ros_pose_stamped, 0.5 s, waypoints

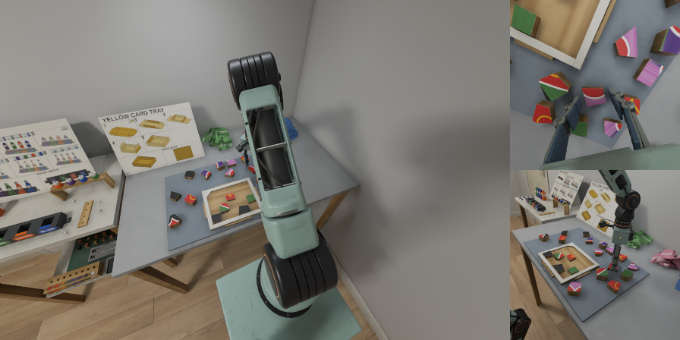R 556 -134 48, 0 0 -100, 78 62 0, 61. Base. Camera -9 103 704, 60 -27 -75, -41 -91 0
pose: {position: {x: 0.5559, y: -0.1344, z: 0.0481}, orientation: {x: -0.434, y: -0.901, z: -0.001, w: 0.001}}
gripper: {position: 0.0615}
base: {forward: 0.0000, left: 0.0000, turn_left: 0.000}

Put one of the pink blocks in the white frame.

pose: {position: {x: 0.5550, y: -0.1342, z: 0.0314}, orientation: {x: -0.438, y: -0.899, z: 0.003, w: -0.003}}
